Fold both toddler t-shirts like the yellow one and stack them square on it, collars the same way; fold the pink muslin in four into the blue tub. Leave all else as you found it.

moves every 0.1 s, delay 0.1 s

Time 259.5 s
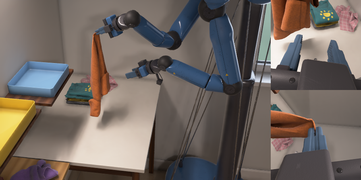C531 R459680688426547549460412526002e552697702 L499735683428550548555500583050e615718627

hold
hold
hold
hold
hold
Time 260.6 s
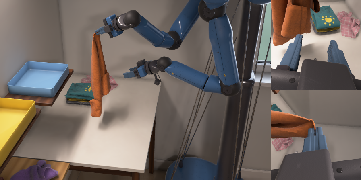C531 R459680688426547549460412526002e552697702 L495736685423545545551501586044e613719626

L486502511504494506497
L487502512503494507500
L487502512503494507500
L486502511503495506500
L487502511503495506496
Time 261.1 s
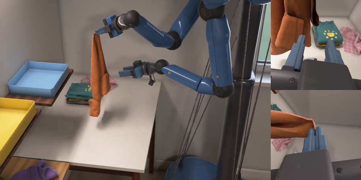C531 R459680688426547549460412526002e552697702 L487737692413532538541501591040e605721625

L490502509503495505500
L493501507502497504500
L496500503501498502500
L499500501
hold
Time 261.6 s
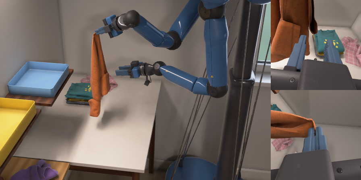C531 R459680688426547549460412526002e552697702 L482738696409524534535500594036e599722627

hold
hold
hold
hold
hold
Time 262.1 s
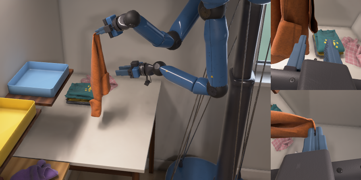C531 R459680688426547549460412526002e552697702 L482738696409524534535500594036e599722627

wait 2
L499500500
L495500502
L490500504500499500500
L486501506500498500500
L483502507500498500500
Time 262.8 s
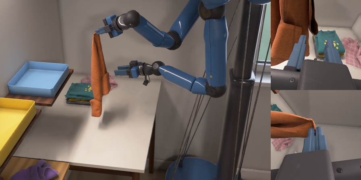C531 R459680688426547549460412526002e552697702 L480738696409524533534500594036e597723629

L482502507500498500500
L483502505500498500500
L485502504500498500500
L486502504500498500500
L487502503500498500500
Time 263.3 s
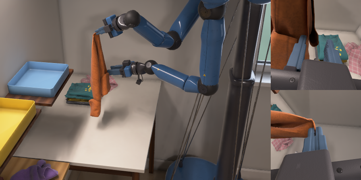C531 R459680688426547549460412526002e552697702 L470740700408524529530500595036e589724635

L487502503500498500500
L488503503500498500500
L489503502500498500500
L492503501
L494501501500499500500
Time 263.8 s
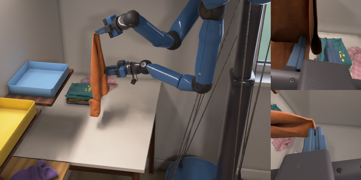C531 R459680688426547549460412526002e552697702 L463741701406524526527500596036e583724639

hold
L500500500
hold
hold
hold
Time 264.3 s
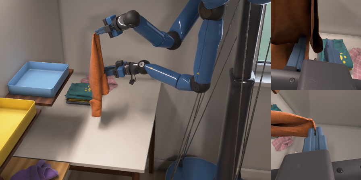C531 R459680688426547549460412526002e552697702 L462742701406524525526500597036e582724640

hold
hold
hold
hold
hold
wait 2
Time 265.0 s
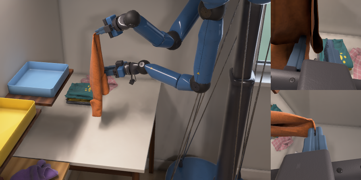C531 R459680688426547549460412526002e552697702 L462742701406524525526500597036e582724640

L500500500500500500490
L500500500500500500490
L500499500500500500490
L501499500500500500490
L501500500500500500490
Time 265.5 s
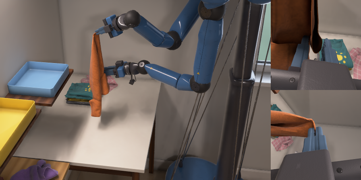C531 R459680688426547549460412526002e552697702 L462742701406524525526500597026e582724640

L500500500500500500490
L500500500500500500490
L500500500500500500492
L500500500500500500492
L500499500500500500492
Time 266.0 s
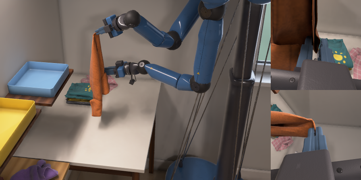C531 R459680688426547549460412526002e552697702 L462742701406524525526500597016e582724640

L500499500500500500495
hold
hold
hold
hold
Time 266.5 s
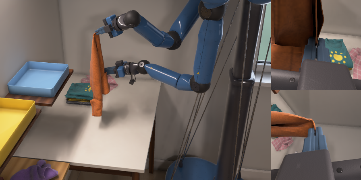C531 R459680688426547549460412526002e552697702 L462742701406524525526500597006e582724640

hold
hold
hold
hold
hold
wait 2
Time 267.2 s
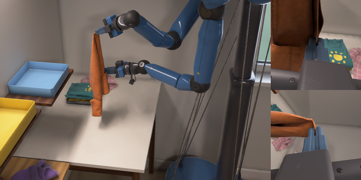C531 R459680688426547549460412526002e552697702 L462742701406524525526500597003e582724640

hold
hold
hold
hold
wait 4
R500499501496502502500 L503500500
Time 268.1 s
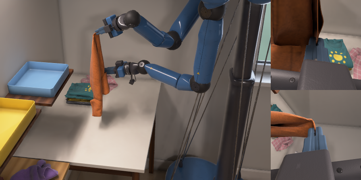C531 R459680688426547549460412526002e552697702 L462742701406524525526500597003e582724640

R500500503492503504500 L506499500499502500500
R500500505489505505500 L508499500498503500500
R500499505486506506500 L509498499498503500500
R500499505485506507500 L509498499498504500500
R501500505485506507500 L509499498497504500500
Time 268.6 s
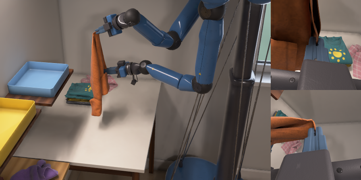C531 R459680689426550546469415543002e552698704 L465741701407525528529502596003e584724639

R501500505485506507500 L509499498497504500500
R500499506486506507500 L509498498498504501500
R500500506486506507500 L509499497498504500500
R501500505485506507500 L508498497497504500500
R501499505485506507500 L507499497497504500500
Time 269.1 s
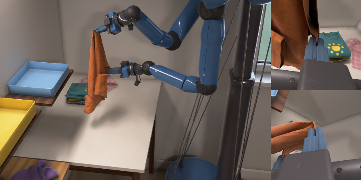C531 R459680692424552540486428568002e552700707 L470741700410526534537507593003e589724635

R500499505485506507500 L507498497498504500500
R500500505485506507500 L507498497498504500500
R501500506486506507500 L506498497497504500500
R501499506486506507500 L506499497497504500500
R501499505485506507500 L505498498498503500500
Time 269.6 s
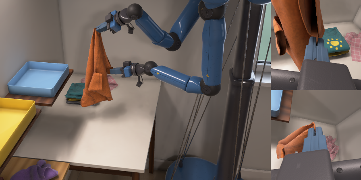C531 R459680696421552533505452588002e554703711 L474740698413529540544512589003e594724633

R501499505485506507500 L504498497498503500500
R500499506486506507500 L504499497497504500500
R500500506486506507500 L503498497497504500500
R501500505485507506500 L503498497498504500500
R501499506485507505500 L502498497498505500500
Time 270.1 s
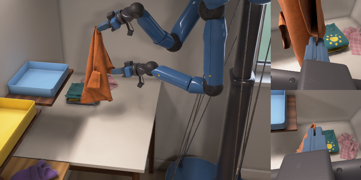C531 R459680698419550529519477595002e555705714 L476739697415530544550516585003e596723632

R501500506485507504500 L502498497498506500500
R502501506484508504500 L501498496497506500500
R502501505484508504500 L501498496497506500500
R502501505485507503500 L501497496498506500500
R502500506485507503500 L502497495498505500500
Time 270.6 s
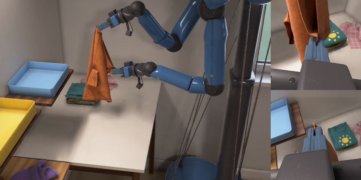C531 R460680701418552525534509594002e556707716 L477738695421533551559519579003e597723633

R502501506484508504500 L501498494497505500500
R502501506484508504500 L501498494497506500500
R502501505485507503500 L501497494498506500500
R502502506485507503500 L501497493498506500500
R502502506485508504500 L500497493497506499500
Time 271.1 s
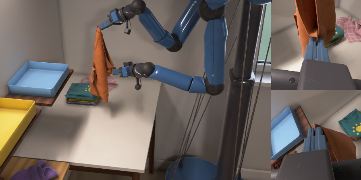C531 R461681705418554521545538581002e556708719 L477737691427535558567523571003e597723635

R503501505485508504500 L500497493497506499500
R503501505484507503500 L500497492498506500500
R503502506484507503500 L501498491498506500500
R503502506485508504500 L501498491497506500500
R502502505485508504500 L500497492497506500500
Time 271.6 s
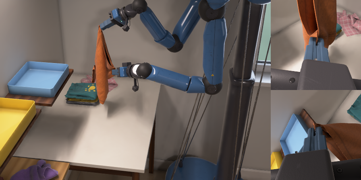C531 R462682708418554516553562558002e558710722 L478736687434539564575525561003e595724636

R502502505484508503500 L499497491498506500500
R503502506485507503500 L500497491498505500500
R503502505488506503500 L500497493498504500500
R502501503491505502500 L500498494498504500500
R501500502495502501500 L500499497
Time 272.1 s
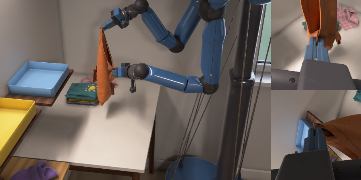C531 R463684711416553513555578531002e561712725 L477734682441541569580528552003e591724638

hold
hold
hold
hold
hold
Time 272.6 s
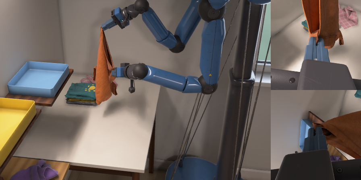C531 R464684711416553512554580526002e561712726 L477734681442542570582528550003e590724638

hold
hold
hold
hold
hold
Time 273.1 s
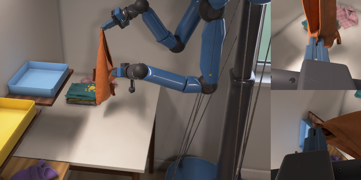C531 R464684711416553512554580526002e561712726 L477734681442542570582528550003e590724638

hold
hold
hold
hold
hold
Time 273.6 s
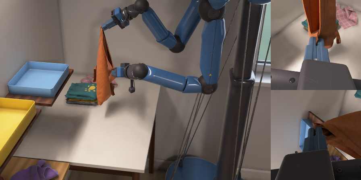C531 R464684711416553512554580526002e561712726 L477734681442542570582528550003e590724638

hold
hold
hold
hold
hold
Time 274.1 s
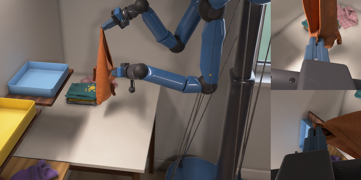C531 R464684711416553512554580526002e561712726 L477734681442542570582528550003e590724638

hold
hold
R501500501496503501500 L499498497499500501500
R502501502492505501500 L498497494497501502500
R503501502489506501500 L497495492495501503500
R503501503487508501500 L497494490493501503500
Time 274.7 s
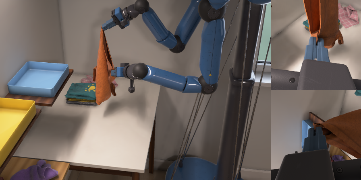C531 R464684712416553512555582517002e561713727 L477733680442543569581532549003e589724638

R504502503485509500500 L497493489493501504500
R504502503485508500500 L496492490493502504500
R504502502486508501500 L496492490493502504500
R503502502485509501500 L496492490493501504500
R503501502485509501500 L497491490493501504500
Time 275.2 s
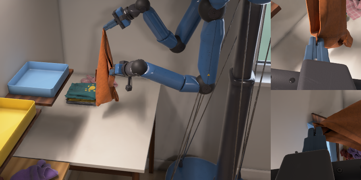C531 R466686713418556510554583485002e562713728 L475729674440548564580544542003e586724638

R504501502486508501500 L497490490493501504500
R504502501486508501500 L496489491493501505500
R504502501485509501500 L496490491493502505500
R504502501485509501500 L497490491493502504500
R503502501485508501500 L497489491493501504500
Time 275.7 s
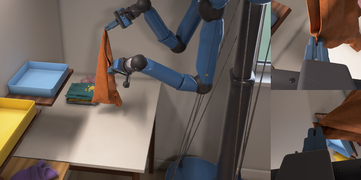C531 R468687714418557508547575453002e564714729 L473724668438551559577555533003e583724638

R503502500485508501500 L497489492493501504500
R503501499486508501500 L497488492493501504500
R504501499490506500500 L497488491492500504500
R504502499493504500500 L496488491491498503500
R504503499495503500500 L496487492490498503500
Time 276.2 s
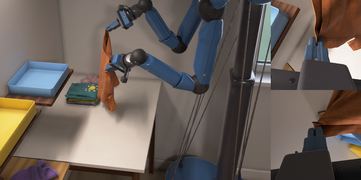C531 R470688714419558505539561431002e565715730 L471717663434554552572565523003e579724638

R503502499495503499500 L497486492490498503500
R503501499495503499500 L497486492490498503500
R504502499495503500500 L497485492490498503500
R504502499494503500500 L497484492490498503500
R504501498494503500500 L497483492490498503500
